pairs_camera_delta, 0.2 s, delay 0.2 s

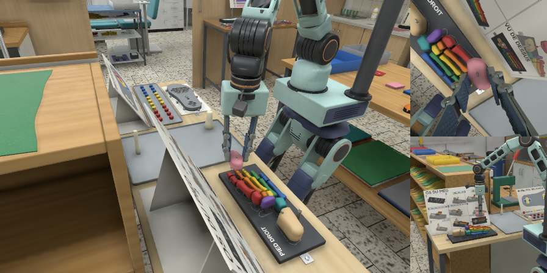R 80 41 655, -3 83 55, -100 0 -5, 33. Base. Camera 1389, 3 -83 -55

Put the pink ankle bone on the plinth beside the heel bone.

position x=+68 y=+63 z=-59 rotation rx=+0.2 ry=-17.4 rz=-11.5 grip=-32 | base forward=+0 left=+0 turn_left=+0.0
